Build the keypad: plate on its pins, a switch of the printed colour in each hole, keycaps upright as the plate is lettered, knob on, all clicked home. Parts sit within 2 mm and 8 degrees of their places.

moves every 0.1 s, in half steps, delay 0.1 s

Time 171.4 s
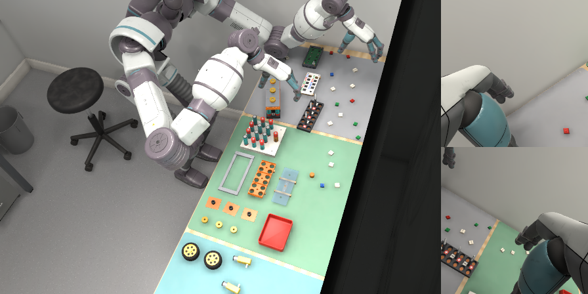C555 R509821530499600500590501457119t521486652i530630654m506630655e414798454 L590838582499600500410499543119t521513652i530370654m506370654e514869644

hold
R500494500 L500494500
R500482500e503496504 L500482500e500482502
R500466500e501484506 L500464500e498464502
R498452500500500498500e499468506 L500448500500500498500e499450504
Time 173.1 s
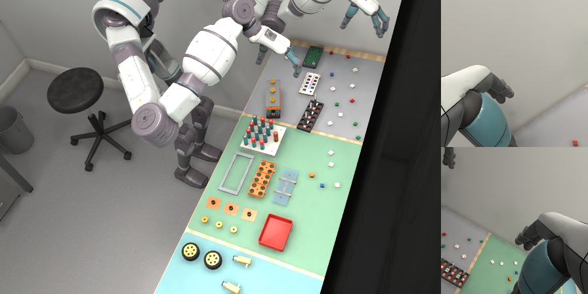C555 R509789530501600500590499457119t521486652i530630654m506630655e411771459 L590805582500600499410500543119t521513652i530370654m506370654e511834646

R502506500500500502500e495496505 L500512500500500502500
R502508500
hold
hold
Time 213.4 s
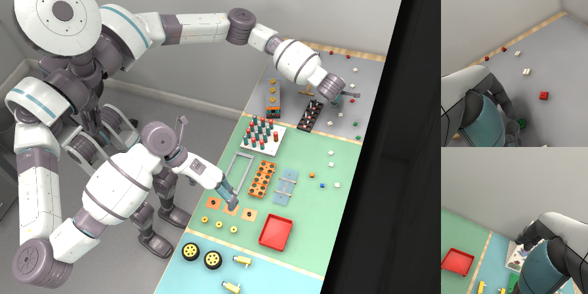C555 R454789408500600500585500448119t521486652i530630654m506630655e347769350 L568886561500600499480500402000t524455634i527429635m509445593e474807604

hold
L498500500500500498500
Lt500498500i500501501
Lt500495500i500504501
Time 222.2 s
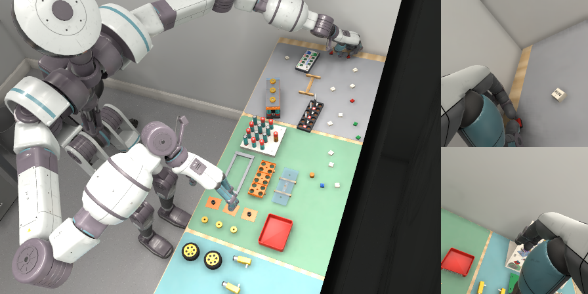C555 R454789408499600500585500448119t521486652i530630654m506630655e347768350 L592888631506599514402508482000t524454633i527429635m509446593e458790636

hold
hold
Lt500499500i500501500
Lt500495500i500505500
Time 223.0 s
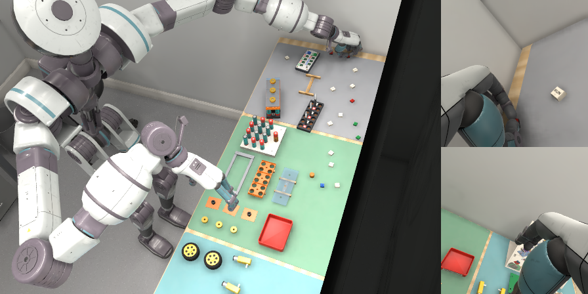C555 R454789408500600500585500448119t521486652i530630654m506630655e347768350 L592889631506599514402509482000t524451634i527430636m509446593e458791636

Lm500501496
Li501505498
Lm500500496
Lm500500496
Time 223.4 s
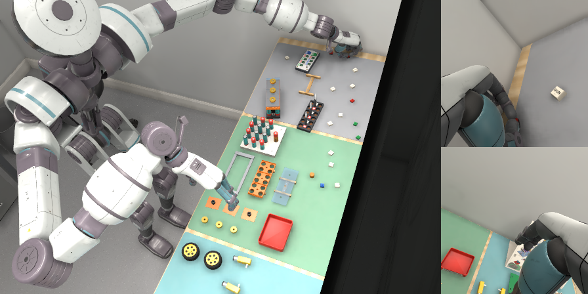C555 R454789408499600500585500448119t521486652i530630654m506630655e347768350 L592889631506599514402509482000t524453633i527431635m509447589e458791636

Lt501495498m500500496
Lm500500496
hold
L500498500m500500496
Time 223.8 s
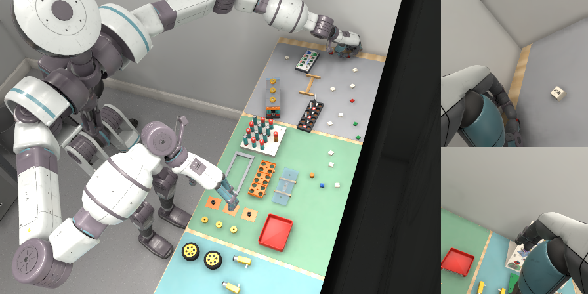C555 R454789408499600500585500448119t521486652i530630654m506630655e347768350 L592889631506599514402509482000t524453633i527431635m509446584e458791636

L500484500
L496464501500502500500
L478442500500514500500m500499498
L453434499500526500500
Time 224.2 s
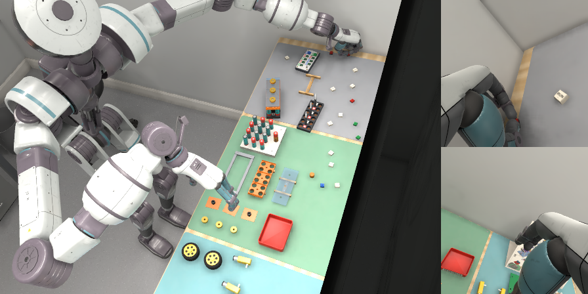C555 R454789408499600500585500448119t521486652i530630654m506630655e347768350 L592884631507599514402509484000t524453633i527431635m509446580e458789637

L425442501498536500500
L402464501498544502500m500499499
L388484502498548502500
L390500502496546503500
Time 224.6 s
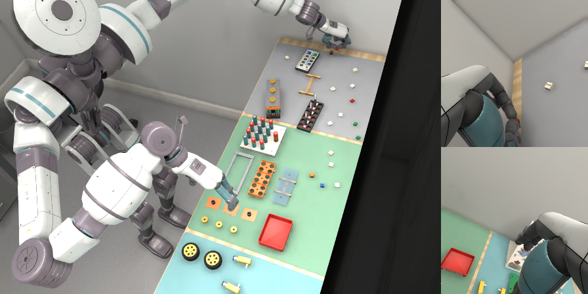C555 R454789409499600500585500448119t521486652i530630654m506630655e347768350 L579875631510599513401509506000t524453633i527431635m509445579e447771650

L410510500496538503500
L431516500496528503500
Re502500500 L441518500498522502500e478478515
L453522501498516502500
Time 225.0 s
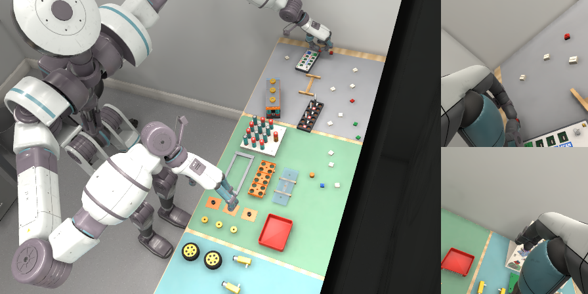C555 R454789408500600500585500448119t521486652i530630654m506630655e347768350 L560875631513599509406509533000t524453633i527431635m509445578e440756656

L465530497
L480526500498504502500
L492516500
hold
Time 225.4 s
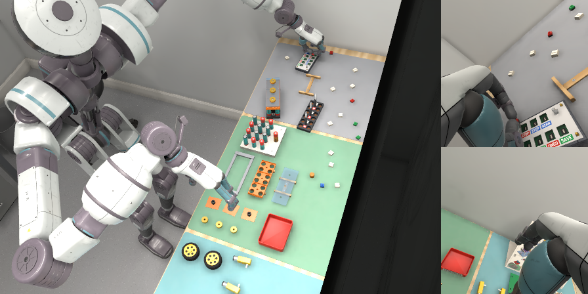C555 R454789409500600500585500448119t521486652i530630654m506630655e347768350 L553881631512599507409508541000t524453633i527431635m509445578e437756658

L500500498500500500500
hold
hold
hold
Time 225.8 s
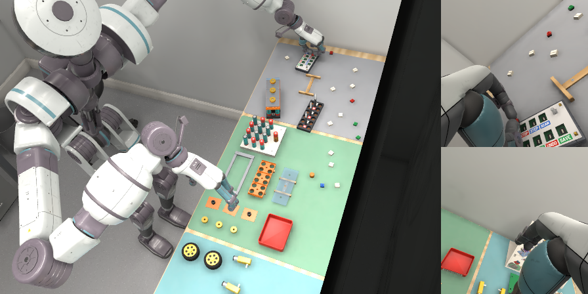C555 R454789408499600500585500448119t521486652i530630654m506630655e347768350 L553881631512599507409508541000t524453633i527431635m509445578e437756658

L500506498
L499512496
L499518496
L500518500
L500518500
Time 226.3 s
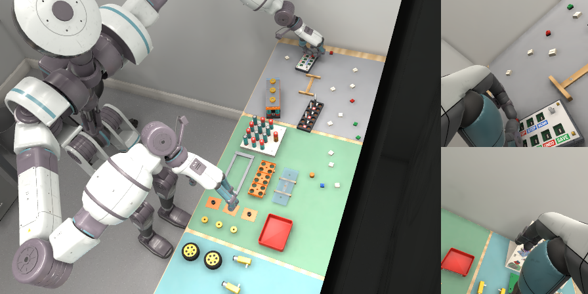C555 R454789408499600500585500448119t521486652i530630654m506630655e347768350 L553883631512599507409508541000t524453633i527431635m509445578e438757657

L500514500
hold
L500502502
hold
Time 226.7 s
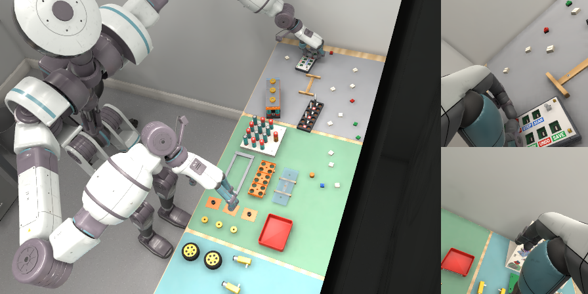C555 R454789408499600500585500448119t521486652i530630654m506630655e347768350 L553885631512599507409508541000t524453633i527431635m509445578e439759657

hold
L502508498503500505500t501494497i501505497m500500501
L502514498506500511500t502488494i502511494m500500503
L502522500506498511500t503482490i503516490m500500502
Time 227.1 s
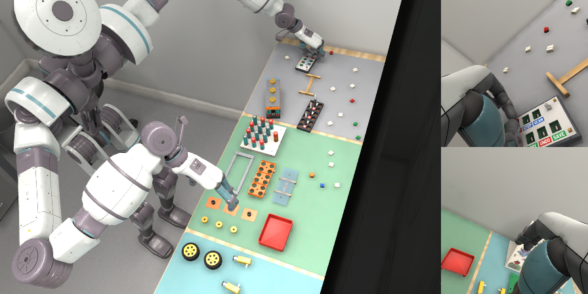C555 R454789408500600500585500448119t521486652i530630654m506630655e347768350 L553886631511599508409507541000t524453633i527431635m509445578e439759657

L500530500i503517490
L500532500m500500499
Lm500500498
hold
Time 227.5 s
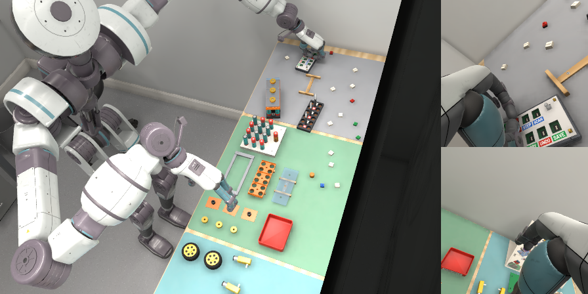C555 R453789408500600500585500448119t521486652i530630654m506630655e347768350 L553886631507599511408503540000t525453633i529431634m509445580e440761656

hold
L500512500t501486493i501513493
L500500500t500495498i500505498
L500498498t500501500i500500499
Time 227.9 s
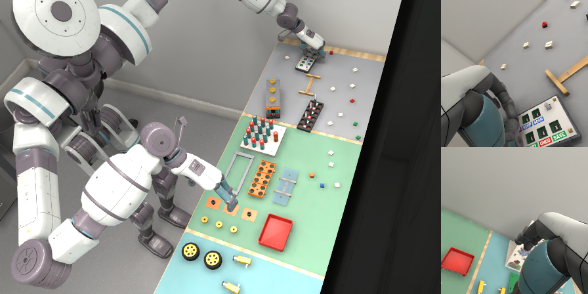C555 R454790408500600500585500448119t521486652i530630654m506630655e347768350 L553886631507599511408502540000t525452633i529431635m509445579e440760656

L500494500t501500500i501501500
L500478500i501500500
L506460501500498498500
L529448511497488496500t499500500i499498500m500501505
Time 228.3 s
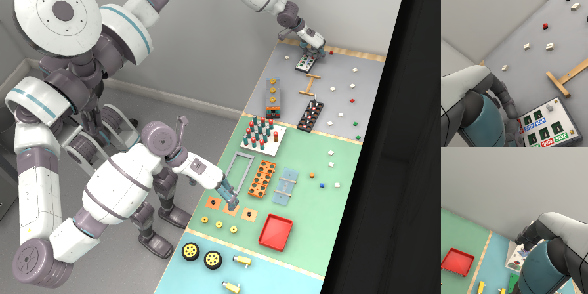C555 R454789408499600500585500448119t521486652i530630654m506630655e347768350 L553883631507599511408502540000t525453633i529432635m509445579e440759656

L556450523497476495500t499501500m500500507
L580470533496470493500i498498501m500499509
L588496533498470492500m500500508
L571518526499478494500t500501500m500501506
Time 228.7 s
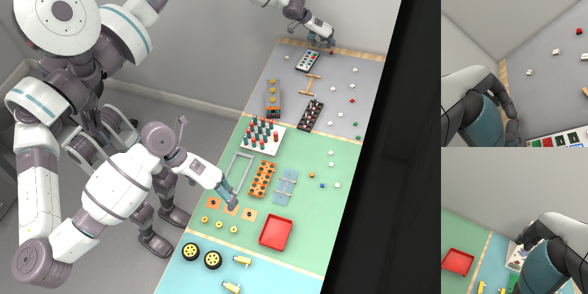C555 R454789408500600500585500448119t521486652i530630654m506630655e347768350 L565875636509599509403506524000t524454633i528430635m509445587e440759656

L544526518m500501504
L518518511
hold
L498500502m499500501
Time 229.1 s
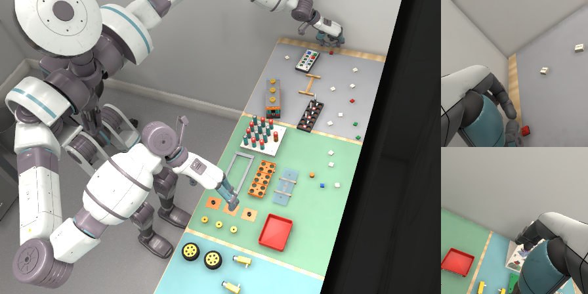C555 R454789408499600500585500448119t521486652i530630654m506630655e347768350 L573879639510599510402508517000t524454633i527429636m509446592e445768652

hold
Lm500500501
hold
L500502500
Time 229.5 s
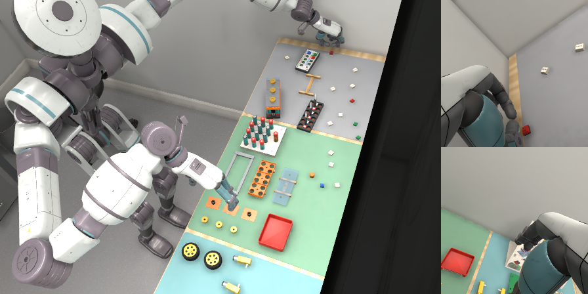C555 R454789408500600500585500448119t521486652i530630654m506630655e347768350 L573879639510599510402508517000t524454633i527429636m508446593e445768652

L500502500
hold
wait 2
L502514502500498500500
L505528503
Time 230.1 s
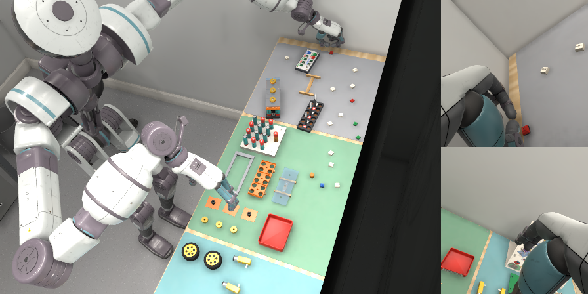C555 R454789408500600500585500448119t521486652i530630654m506630655e347768350 L573879639510599510402508517000t524454633i527429636m509446593e445768652

L507540505
L507542507502498498500
L507536505
L502526502
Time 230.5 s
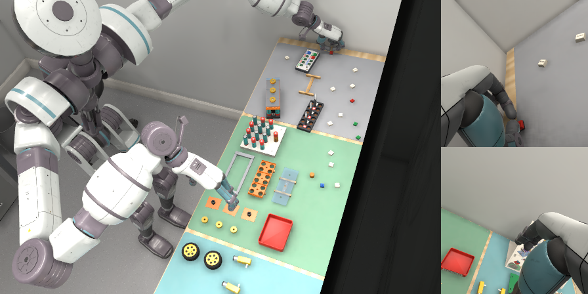C555 R454789408499600500585500448119t521486652i530630654m506630655e347768350 L574887640510599511402509516000t524454633i527429636m509446593e447773650

L503510504
hold
L500500500
Lt500499500i500502500
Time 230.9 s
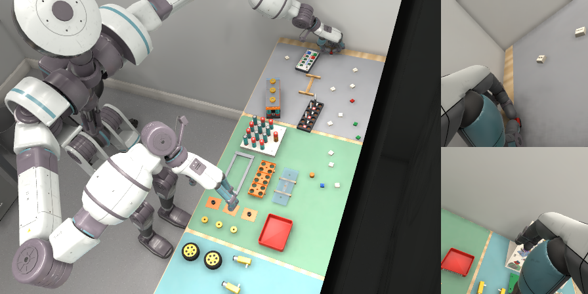C555 R454789408500600500585500448119t521486652i530630654m506630655e347768350 L575889640511599511402509516000t524454633i527429636m509446593e448775649

Lt499496500i500505500
Lt500496500
Lt500500499i500501499
Lt501498498i501502498m500500498
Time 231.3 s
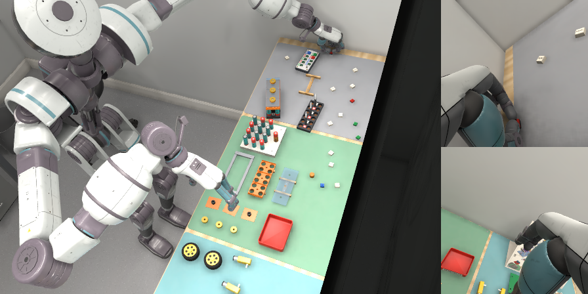C555 R454789408500600500585500448119t521486652i530630654m506630655e347768350 L575889640511599511402509516000t524453634i527431637m509446593e448775649

Lt501497498i501503498m500501496
Lt501496498
Lm500500496
Li500504498m500500496
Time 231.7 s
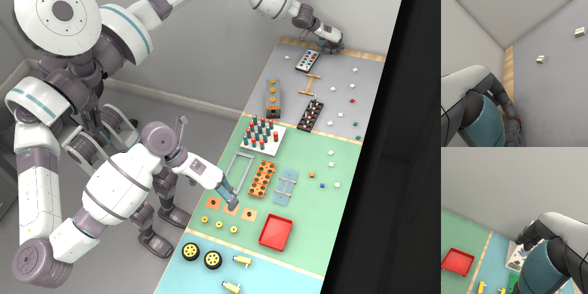C555 R454789408499600500585500448119t521486652i530630654m506630655e347768350 L575889640511599511402509516000t524453633i528432635m509447589e448775649

L500498500m500500496
L500484500m500500496
L496464499500502500500
L479440498500508500500m500500496
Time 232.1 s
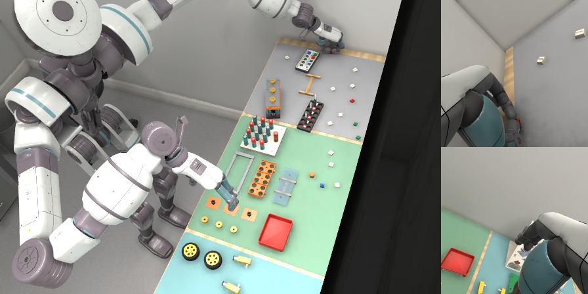C555 R454789408499600500585500448119t521486652i530630654m506630655e347768350 L575887640511599511402509516000t524453633i527432635m509446584e448774650

L456430493500516502500
L426444488498524502500m500500497
L403472483498526502500m500499498
L401498483498524500500
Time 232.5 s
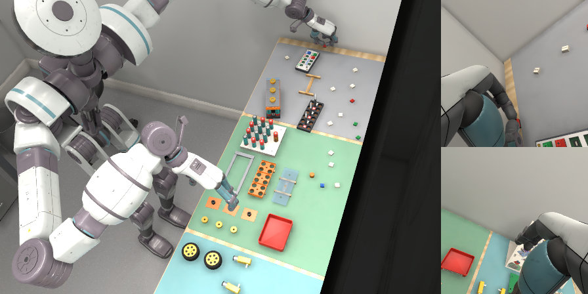C555 R454789408499600500585500448119t521486652i530630654m506630655e347768350 L567876639512599510404509526000t524453633i527432635m509446581e441761655

L411514483498522502500m500498498
L432528487498516502500
L457534490
L480528494
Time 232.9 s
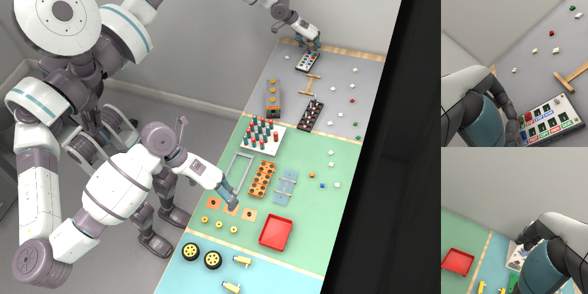C555 R454789408499600500585500448119t521486652i530630654m506630655e347768350 L548878636513599508409509541000t524453633i527432635m509444578e434751659

L493514497
hold
hold
hold
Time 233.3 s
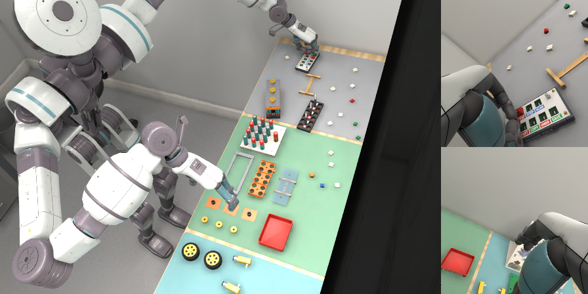C555 R454789408499600500585500448119t521486652i530630654m506630655e347768350 L547881635513599508409509541000t524453633i527432635m509444578e433753660

hold
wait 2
L500498498
hold
hold
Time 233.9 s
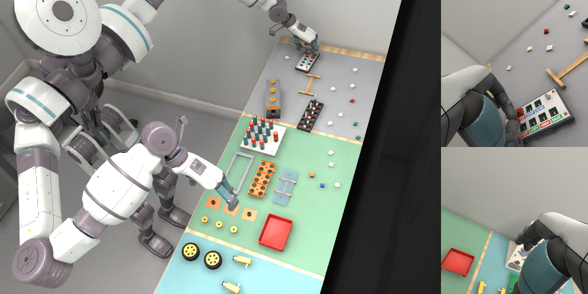C555 R454789408499600500585500448119t521486652i530630654m506630655e347768350 L547881635513599507409508541000t524453633i527432635m509444578e433753660

hold
L500508500500502500500
L502514498500504500500
L502518498
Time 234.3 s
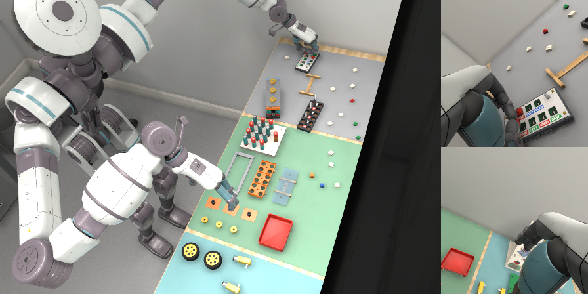C555 R454789408500600500585500448119t521486652i530630654m506630655e347768350 L546881635513599507409508541000t524453633i527432635m509444578e433753660

L502518500
L500518500
L500514500
hold
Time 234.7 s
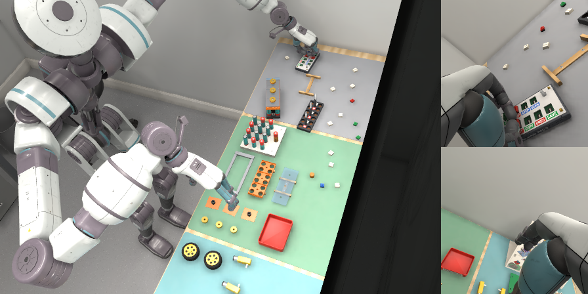C555 R454789408499600500585500448119t521486652i530630654m506630655e347768350 L547885635513599507410509543000t524453633i527432635m509444578e434757660

L500504500
hold
hold
L498510502500500498500t501494497i501505498m500500501
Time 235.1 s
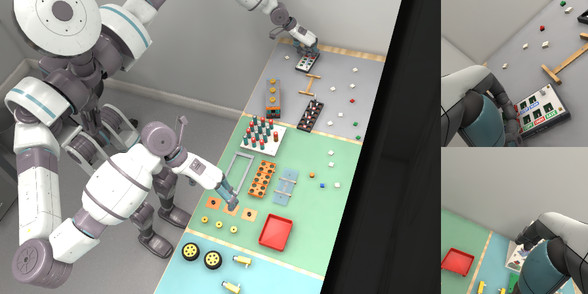C555 R454789408500600500585500448119t521486652i530630654m506630655e347768350 L547885635513599507410509543000t524453633i527432635m509444578e434757660

L496518503t502488494i502510495m500501503
L496526503t503482490i503515491m500501502
L496534501500500500500i503516491
L498536500i503517490m500499499
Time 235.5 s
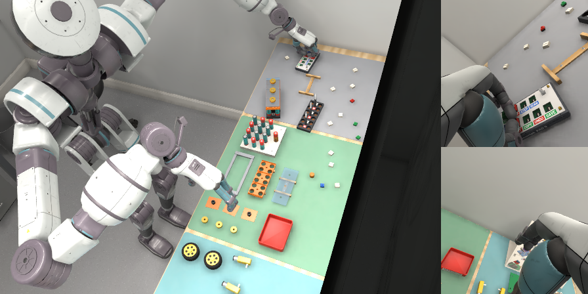C555 R454789408500600500585500448119t521486652i530630654m506630655e347768350 L547885635515599507410510542000t524453632i528431635m509445581e433759660

Lt502483492m500499498
hold
hold
L498514500t502487495i502514494
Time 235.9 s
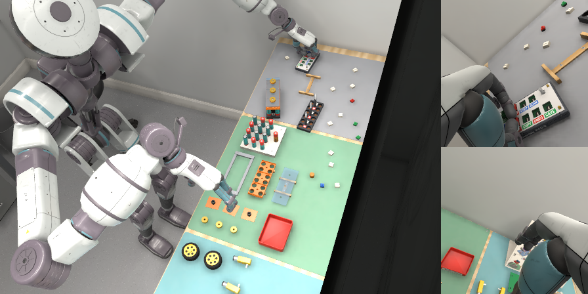C555 R453790408500600500585500448119t521486652i530630654m506630655e347768350 L547886635515599506410511542000t525453631i528430634m509444579e433760660

L498500500t501496498i501505498
L498498498t500501499i500500499
L500496498t500500499i500501499
L499478496i500501500
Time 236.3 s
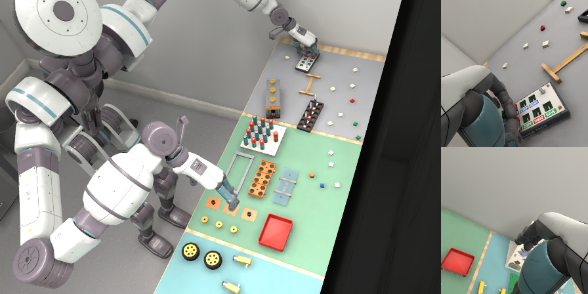C555 R455790409499600500585500448119t521486652i530630654m506630655e347768350 L547886635514599507410510542000t525453631i529430634m509444579e433758660

L504460491t500499500
L520448469500504500500i499500501m500501504
L537450443498508502500t500501501i499498501m500500507
L555460421497512507500t499502502i499498501m500500507
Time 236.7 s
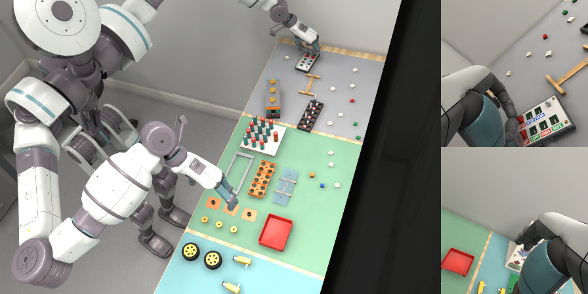C555 R454789409500600500585500448119t521486652i530630654m506630655e347768350 L549878631514599506411510544000t525452631i528431634m509445581e433754660

L561474410497514507500m500500507
L564486403497514507500m500501506
L564492403497514507500m500501506
L564496401497514507500t500501500
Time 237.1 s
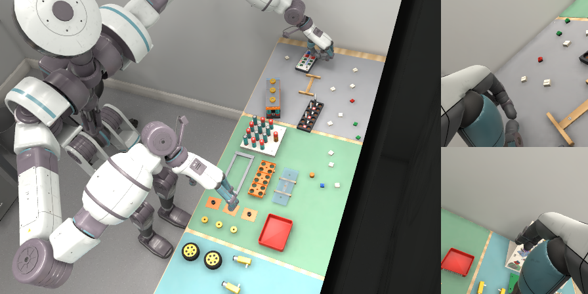C555 R454789408499600500585500448119t521486652i530630654m506630655e347768350 L561873612510599503415506552000t524454633i528430635m509445590e440760656

L566498401497514507500
L566502403499516506500
L566502403499516506500e564560434
L564508403499514504500
